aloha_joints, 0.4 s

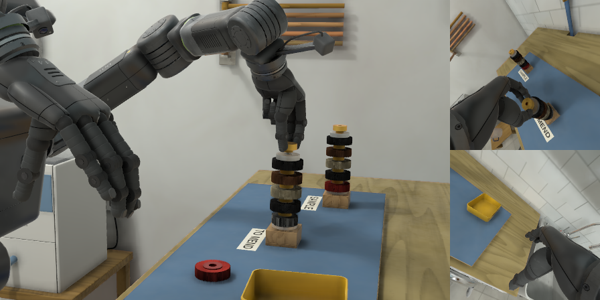R joints 7 120 25 104 109 -67 27, 470 -382 1081, 0 0 -100, 100 0 0, 96, tips 15 -12 123, 21 106 124, 4 106 125, -13 107 122, -28 104 102. L joints 135 3 -114 54 97 -113 116, 597 118 1062, 0 0 -100, -19 -98 0, 20, tips 15 -30 124, 24 -66 125, 6 -65 125, -10 -42 56, -22 -42 51. Torso joints 172. Camera 766 -897 1233, -26 95 -18, 96 27 1
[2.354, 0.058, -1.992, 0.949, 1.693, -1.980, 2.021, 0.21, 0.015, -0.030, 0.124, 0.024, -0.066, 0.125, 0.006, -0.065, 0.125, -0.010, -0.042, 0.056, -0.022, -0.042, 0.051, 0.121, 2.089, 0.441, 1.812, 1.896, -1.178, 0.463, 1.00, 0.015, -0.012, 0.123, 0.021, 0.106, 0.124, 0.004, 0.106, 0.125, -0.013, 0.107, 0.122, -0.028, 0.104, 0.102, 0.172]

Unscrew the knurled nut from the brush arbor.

[2.357, 0.046, -2.001, 0.927, 1.704, -1.990, 2.023, 0.06, 0.019, -0.055, 0.114, 0.022, -0.051, 0.121, 0.005, -0.054, 0.120, -0.010, -0.043, 0.056, -0.022, -0.042, 0.051, 0.123, 2.087, 0.440, 1.813, 1.895, -1.178, 0.463, 1.00, 0.015, -0.012, 0.123, 0.021, 0.106, 0.124, 0.004, 0.106, 0.125, -0.013, 0.107, 0.122, -0.028, 0.104, 0.102, 0.173]
